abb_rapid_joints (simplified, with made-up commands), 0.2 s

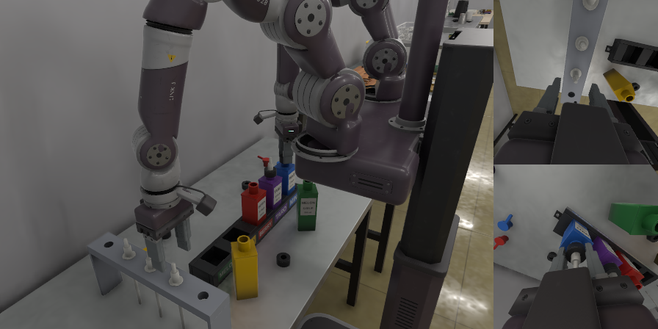R joints -17 22 47 111 124 1 27, 304 -111 173, 0 1 -100, -71 70 0, 37. L joints 56 29 23 114 1 15 -57, 242 461 229, 1 0 -100, 0 -100 0, 56. Torso joints 850. Base. Camera -177 809 688, 50 -73 -46, -83 -55 -3
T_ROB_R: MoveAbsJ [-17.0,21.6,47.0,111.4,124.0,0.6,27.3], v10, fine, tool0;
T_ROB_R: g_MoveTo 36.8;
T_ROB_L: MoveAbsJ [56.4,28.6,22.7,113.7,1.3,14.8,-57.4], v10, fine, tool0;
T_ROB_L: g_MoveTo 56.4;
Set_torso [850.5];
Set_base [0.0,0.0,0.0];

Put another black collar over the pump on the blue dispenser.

T_ROB_R: MoveAbsJ [-17.0,19.9,50.2,109.4,124.1,0.4,27.3], v80, fine, tool0;
T_ROB_R: g_MoveTo 1.2;
T_ROB_L: MoveAbsJ [56.3,28.5,22.7,113.8,1.2,14.9,-57.3], v10, fine, tool0;
Set_base [-0.2,-0.1,0.0];
